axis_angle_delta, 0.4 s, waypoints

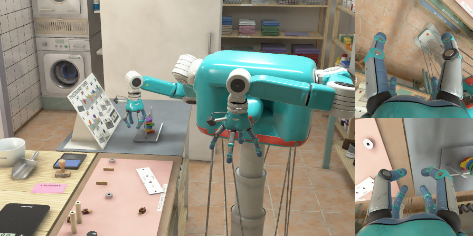R -82 -560 146, -4 -4 -100, -80 60 1, 43, tips 0 -28 124, 28 0 123, 0 28 123, -28 0 123. L 418 24 330, 0 0 -100, 0 -100 0, 126, tips 0 73 123, 73 0 123, 0 -73 123, -73 0 123. Base. Camera 1638 296 902, -87 -33 -35, -35 94 0

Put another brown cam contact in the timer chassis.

right position: 14.5 1.9 -0.5; rotation: 0.05 -0.64 -0.77 5.8; gripper: 4.3; index: -0.1 0.0 0.0; middle: 0.0 0.0 0.0; ring: 0.0 0.0 0.0
left position: 0.0 0.0 0.0
base: 0.0 0.0 0.0
